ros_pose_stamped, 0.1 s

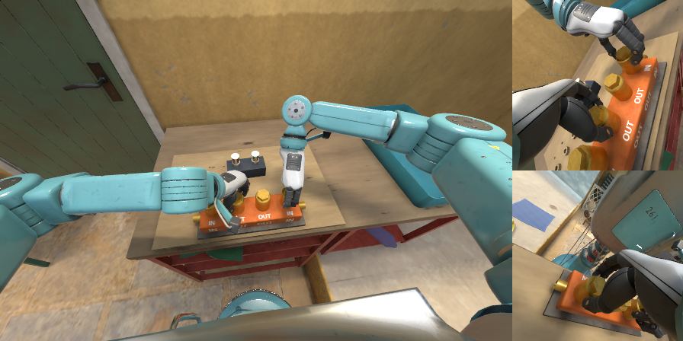R 399 -138 114, 0 1 -100, -96 29 1, 43, tips 15 17 125, 24 75 125, 7 75 125. L 399 13 114, 1 1 -100, -84 55 0, 43, tips 16 -18 125, 23 -75 126, 7 -75 125. Base. Head -8 51. Camera 159 -10 537, 62 -8 -78, -13 -99 0
right_pose: {position: {x: 0.3989, y: -0.1380, z: 0.1138}, orientation: {x: -0.596, y: 0.803, z: 0.004, w: 0.001}}
right_gripper: {position: 0.0427}
right_thumb: {thumb_x: 0.0149, thumb_y: 0.0174, thumb_z: 0.1245}
right_index: {index_x: 0.0236, index_y: 0.0754, index_z: 0.1253}
right_middle: {middle_x: 0.0065, middle_y: 0.0749, middle_z: 0.1254}
left_pose: {position: {x: 0.3987, y: 0.0131, z: 0.1136}, orientation: {x: -0.475, y: 0.880, z: 0.002, w: 0.008}}
left_gripper: {position: 0.0429}
left_thumb: {thumb_x: 0.0156, thumb_y: -0.0176, thumb_z: 0.1248}
left_index: {index_x: 0.0235, index_y: -0.0755, index_z: 0.1256}
left_middle: {middle_x: 0.0068, middle_y: -0.0754, middle_z: 0.1254}
base: {forward: 0.0000, left: 0.0000, turn_left: 0.000}
head: {pan: -0.132, tilt: 0.893}

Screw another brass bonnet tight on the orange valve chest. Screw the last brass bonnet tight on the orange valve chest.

right_pose: {position: {x: 0.3988, y: -0.1382, z: 0.1139}, orientation: {x: -0.752, y: 0.659, z: -0.001, w: 0.002}}
right_gripper: {position: 0.0254}
right_thumb: {thumb_x: 0.0148, thumb_y: 0.0210, thumb_z: 0.1245}
right_index: {index_x: 0.0236, index_y: 0.0725, index_z: 0.1253}
right_middle: {middle_x: 0.0066, middle_y: 0.0732, middle_z: 0.1254}
left_pose: {position: {x: 0.3994, y: 0.0131, z: 0.1139}, orientation: {x: -0.649, y: 0.761, z: 0.004, w: 0.007}}
left_gripper: {position: 0.0255}
left_thumb: {thumb_x: 0.0151, thumb_y: -0.0208, thumb_z: 0.1247}
left_index: {index_x: 0.0235, index_y: -0.0724, index_z: 0.1255}
left_middle: {middle_x: 0.0068, middle_y: -0.0723, middle_z: 0.1254}
base: {forward: 0.0001, left: 0.0000, turn_left: 0.000}
head: {pan: -0.131, tilt: 0.892}
